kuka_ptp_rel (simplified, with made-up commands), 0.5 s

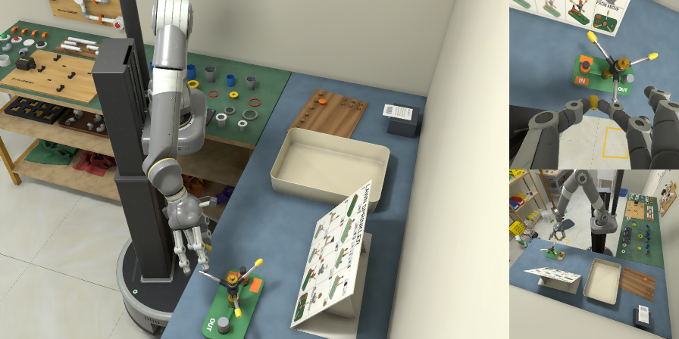R joints 59 20 -29 129 54 38 -52, 191 -468 192, 36 -24 -90, -19 -97 18, 10, tips 0 -19 175, 30 95 176, 0 15 177, -30 94 176. Torso joints 827. Base. Camera 337 -1371 1413, 0 70 -71, 100 -1 0

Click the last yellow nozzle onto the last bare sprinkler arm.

PTP_REL {A1 19.48, A2 15.56, A3 2.64, A4 -8.01, A5 7.23, A6 30.56, A7 -20.82}
GRIP(0.0)
SET_thumb({thumb_x 0.0, thumb_y 3.1, thumb_z -2.5})
SET_middle({middle_x 0.0, middle_y -3.8, middle_z -4.1})
